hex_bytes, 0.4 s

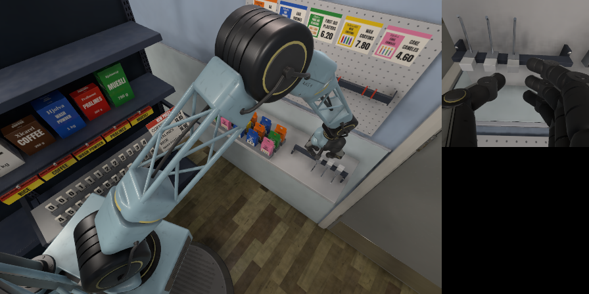R 423 734 548, 23 94 26, -74 0 67, 31, tips 0 -28 176, 30 25 178, 0 26 178, -30 25 178. Base. Camera 835, -3 78 62, 100 4 0

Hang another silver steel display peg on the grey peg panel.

801820962800800800CC9800800800800800800800800800800800800800800800
